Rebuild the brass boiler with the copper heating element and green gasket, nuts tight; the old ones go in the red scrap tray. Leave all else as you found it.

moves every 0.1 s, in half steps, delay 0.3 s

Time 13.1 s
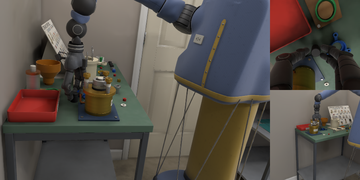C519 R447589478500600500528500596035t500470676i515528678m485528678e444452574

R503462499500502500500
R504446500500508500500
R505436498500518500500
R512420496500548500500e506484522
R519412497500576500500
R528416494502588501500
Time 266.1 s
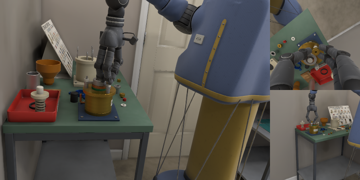C519 R485558450500600500467500406022t500477676i515522678m485521678e454440549

R503498499500408500500e513478501
R501498498500410500500e504494500
R501496498500410500500
R501498498500406500500
R501498498500402500500e513480495
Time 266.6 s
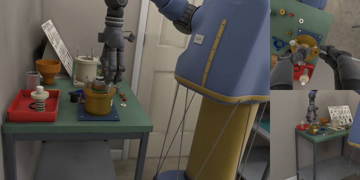C519 R484558450500600500552500415028t500474676i515524678m485525678e458434549

R503498497500402500500
R503496497500400500500e518476494
R503498497500400500500
R503498499500402500500e517476496
R503496499498400499500
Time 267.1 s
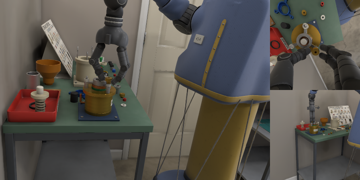C519 R484558450500600500599500488028t500474676i515524678m485525678e460430548

R503498499500402500500e519476495
R504498500500400500500
R505498498500402500500e523474492
R505496498500402500500
R504496500500402500500
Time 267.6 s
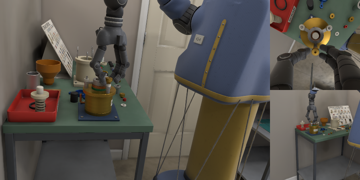C519 R484558450500600500569500572028t500474676i515524678m485525678e466423546

R504498500500402500500e523476492
R504498500498400499500
R504498500500400500500e525474491
R504496502500402500500
R504496502500400500500e526476489
